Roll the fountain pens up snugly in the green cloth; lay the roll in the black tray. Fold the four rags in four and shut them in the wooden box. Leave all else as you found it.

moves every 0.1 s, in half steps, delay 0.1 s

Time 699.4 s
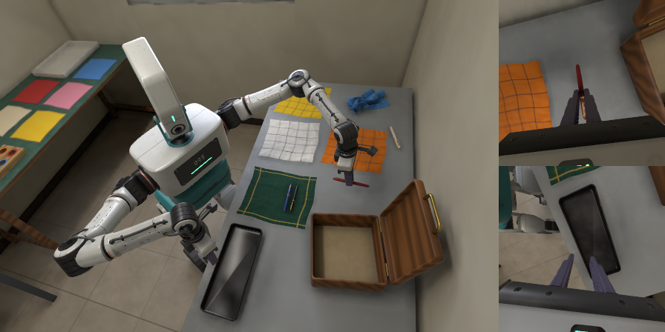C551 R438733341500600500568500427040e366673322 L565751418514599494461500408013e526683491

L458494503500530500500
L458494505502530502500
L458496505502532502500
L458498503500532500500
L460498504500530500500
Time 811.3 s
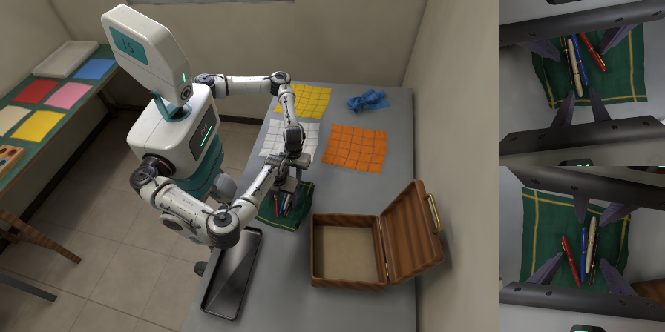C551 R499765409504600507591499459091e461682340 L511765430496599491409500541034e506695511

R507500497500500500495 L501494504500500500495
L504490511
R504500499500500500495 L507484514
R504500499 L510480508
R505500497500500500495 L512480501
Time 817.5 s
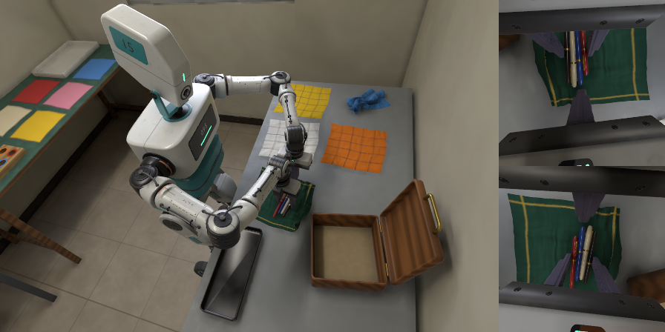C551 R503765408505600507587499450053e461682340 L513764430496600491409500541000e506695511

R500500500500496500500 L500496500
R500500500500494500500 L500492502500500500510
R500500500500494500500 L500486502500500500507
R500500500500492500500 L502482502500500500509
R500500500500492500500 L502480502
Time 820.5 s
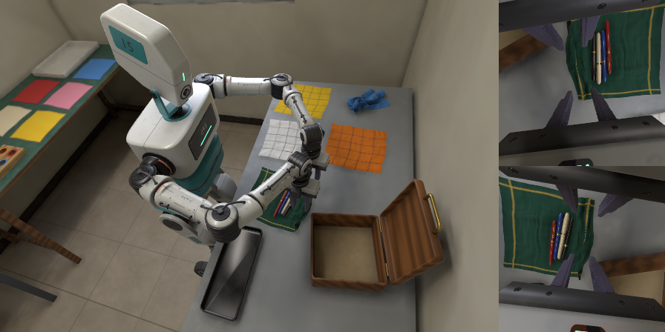C551 R516752394500600500591500459038e462677342 L527754421498600495409500541045e508689497

hold
hold
hold
R502506500 L502506500500500500495
R504514499500500500495e503500505 L502512500
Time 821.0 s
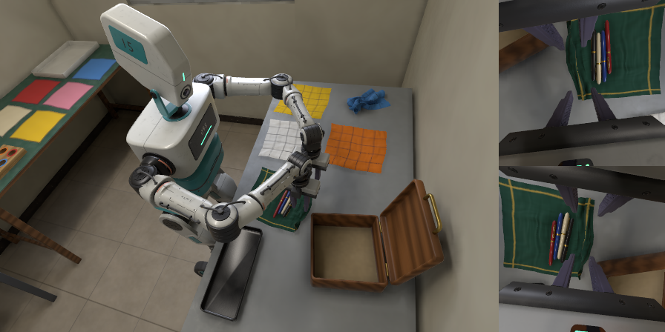C551 R516752394500600500591500459035e462677342 L528754421498600495409500541045e508689497

R504524499 L502520498502500500494
R504528499500500500497 L502526498
R504532499 L502528498
R504532499 L500530500498500500494
R502532498 L500528500
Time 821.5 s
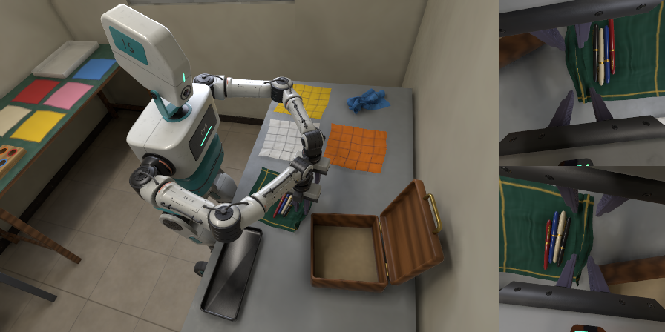C551 R518760394500600500591500459027e463679343 L528760421497600496409499541033e507692496

R500532498 L500528500500500498494
R500526500 L500522500
R500518500500500500495 L500516500500500500495e500500500
R498508502 L500508502
R496502501500500500494 L497502503500500500496
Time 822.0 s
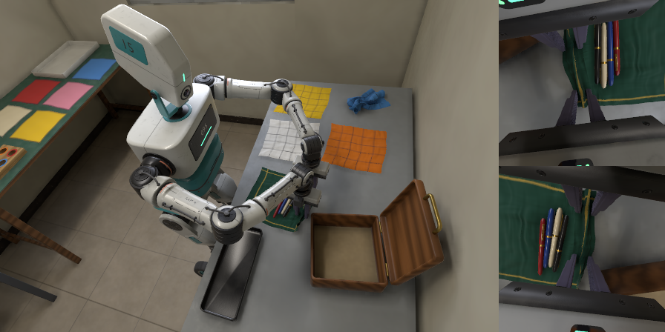C551 R518766394500600500591500459027e463683344 L528766421498600495409500541022e507694496

R496502501 L495504503
R495502503500500500494 L495504503500500500495
R495502503500500500494 L493502503
R496502501500500500494 L493502503500500502496
R496502501500500500494 L495504503
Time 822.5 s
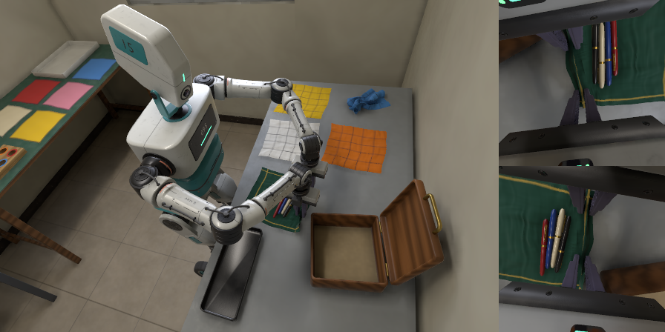C551 R516766395500600500591500459012e463683344 L527766422499600495409501541008e507694497

R496502501500500500496 L495504503500500500497
R496502501500500500497 L493502503
R496502501 L494504501502500500504
R496502501500500500504
L498502500500500502500
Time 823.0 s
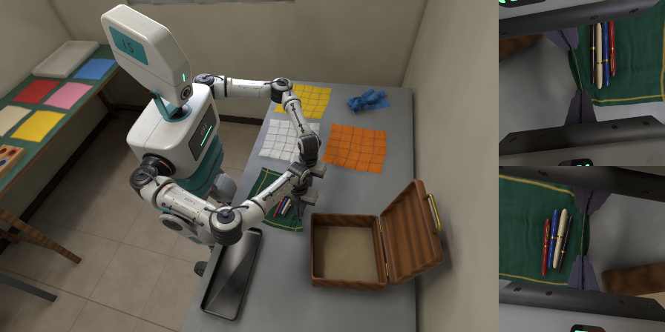C551 R515766395501600500591499459003e463683343 L526766422499600496409501541003e507694498

hold
R500502500500500502497 L500504500500500500497
hold
hold
R500502500500500500504 L500502500500500502504
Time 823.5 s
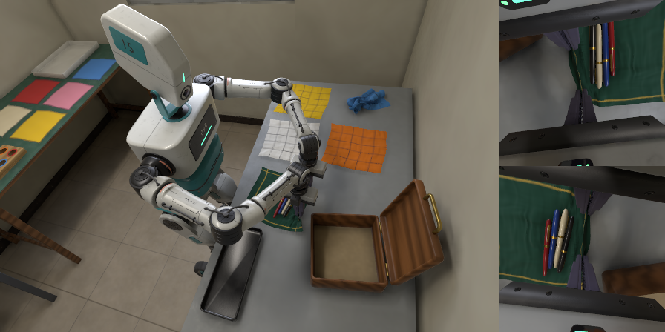C551 R515766395500600500591500459002e463683343 L526766422498600495409500541003e507694498

R500502500500500500504 L500502500500500502504
hold
hold
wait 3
R498498500498500498500 L498498502498500498500
R498492500497500493500 L495494503497500493500
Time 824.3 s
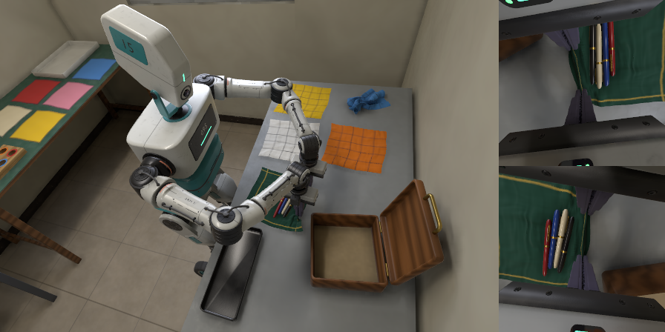C551 R515766395500600500591499460002e463683343 L526766422498600495409500541002e507694498

R496482501498500491500e494480491 L495486503496500491500e502498511
R493478503496500489500 L495480503494500489500e502490521
R491478504493500486500 L491480504493500486500
R489478506491500484500 L489482506492500482500
R486478507490502481500 L489486506492500480500
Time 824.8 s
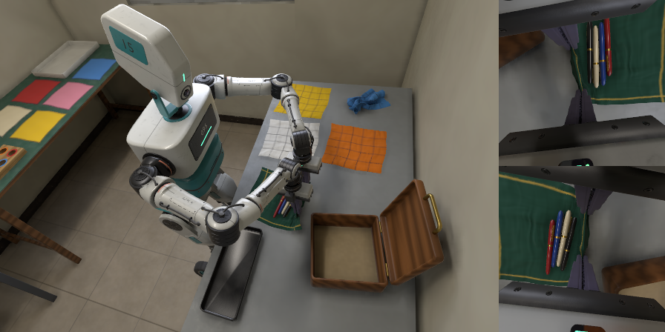C551 R514762396510599496591489460002e461679341 L524762423507599491409511541002e507692503

R482480508490500479500 L487486505492500480500
R479482510490500479500 L486488507492500482500
R479486510490500479500 L486490507490500479500
R482490508490500479500 L486492507490500479500
R482496508490500479500 L486496507490500479500
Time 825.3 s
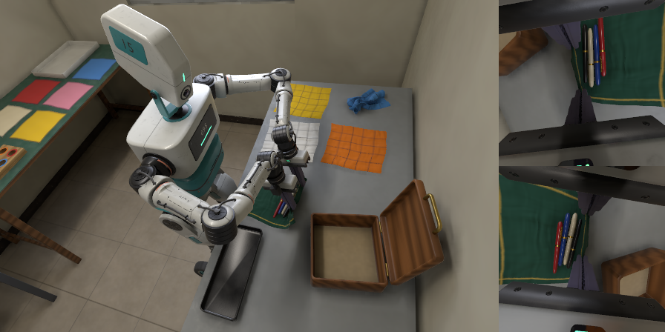C551 R509757398529595487587468461002e460673340 L520759425527595483413531539002e507692511

R482500508490500479500 L489498506490500479500
R482502508488500479500 L491500506490500478500
R482504506488500479500e517498526 L491500504490500478500
R484504507490500479500 L491500504490500479500
R486504507490500479500 L489502504490500479500
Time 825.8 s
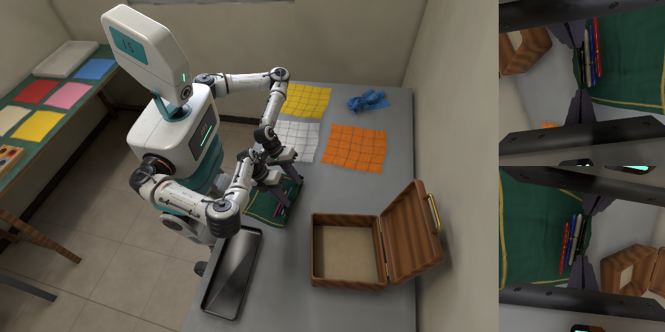C551 R504756400548585478578447466002e463673345 L517758426546585474422552535002e505694516

R486504507490500479500 L491502504490500479500
R487504505490500481500 L491500504492500480500
R489506504492500482500 L491500504492500482500e496514499
R493506503493500484500 L493502505493500484500
R493504503494500489500 L495502503495500487500
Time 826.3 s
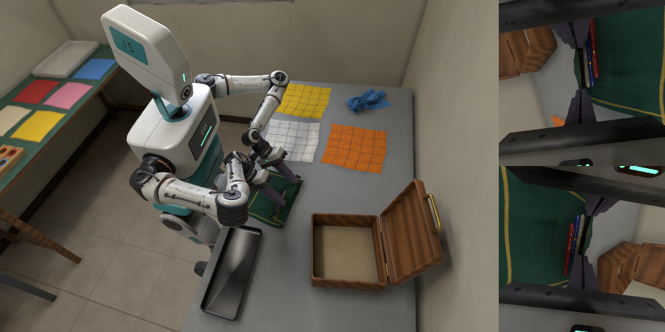C551 R500757402563572472566431471002e468677353 L514758427561572467434569529002e504699518

R495504503494500491500 L496502501496500491500
R496502501495500493500 L496502501497500493500
R498502502
hold
hold
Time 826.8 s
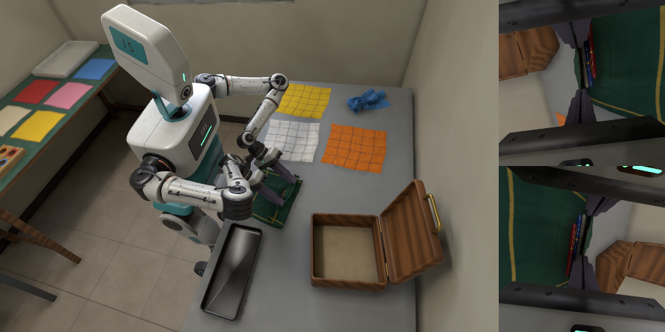C551 R499758402569566469560425474002e470680359 L513758428566566465440575527002e503702517

hold
hold
hold
hold
hold
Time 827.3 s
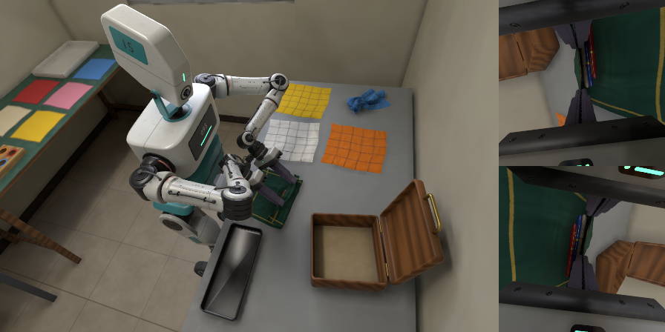C551 R499758402569566469560425474002e470680359 L513758428566566465440575527002e503702517

hold
R500500500500500498510 L500500500498500500510
hold
L500500500
hold
hold
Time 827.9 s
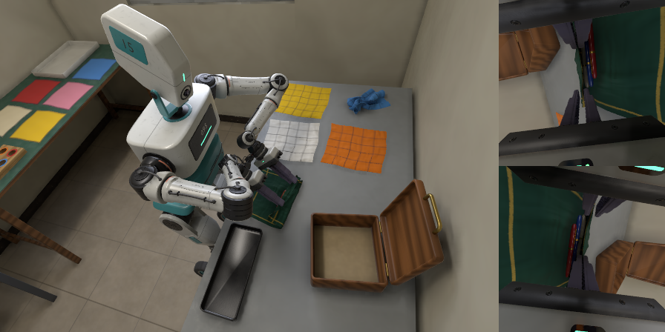C551 R499758402569565469560424474002e470680359 L513758428566566464440575527012e503702518

hold
R500498500500500500510 L500498500500500500510
R500494500 L500494500
R500490498500500500508 L500492500500500500508
R500490498 L500490500
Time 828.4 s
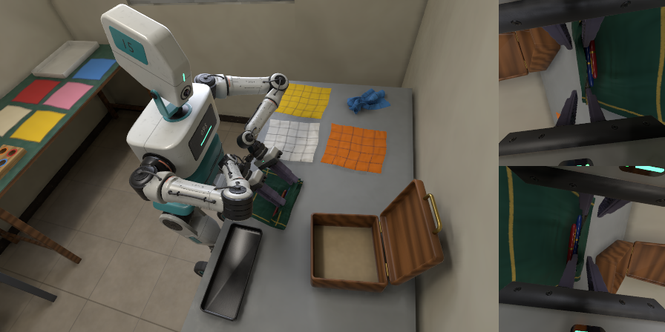C551 R499758402569565469560424474022e470679358 L513758428566566464440575527022e503702518

R498492500502500502500 L500492502502500500500
R495496503501500504500 L495496503503500503500
R490500508502500509500 L489500504505500507500
R485502511506500511500 L485502505505500513500
R481504510509502516500 L480502508506500518500
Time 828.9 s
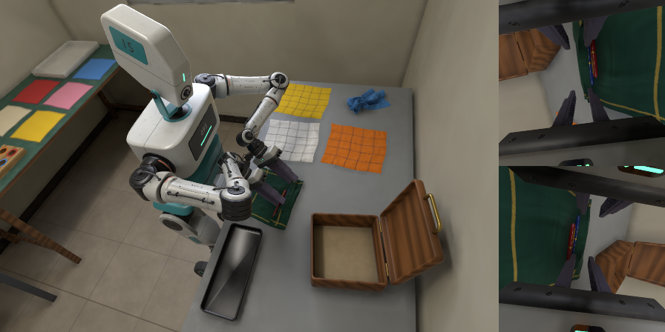C551 R498756403567568470563427473030e470678357 L512756428564568466438573528030e504701517

R475502513510500521500 L473502511508500520500
R470502514510500522500e492488480 L470502514512500521500
R468502514511500523500 L470502516511500523500
R469500512511500523500 L470502518511500525500
R467498509511500525500 L470500518513500523500e504480499
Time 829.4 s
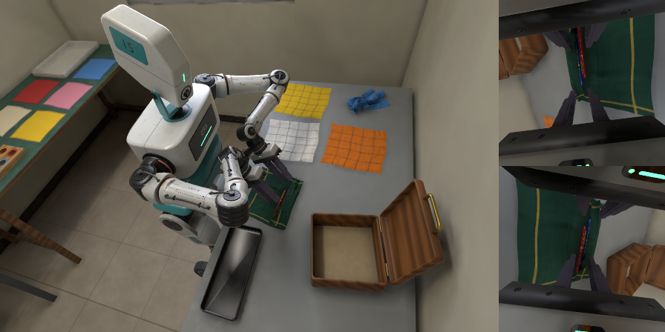C551 R491757406552582477575443467030e467676352 L505757431550582472425557534030e504698518

R466498505511500525500 L469498520513500523500e503478495
R465496503511500523500 L469494522513498523500
R465494503511500523500 L470494524513498523500
R463492500511500525500 L472492525513500523500
R464490498511500525500 L472490525513500523500
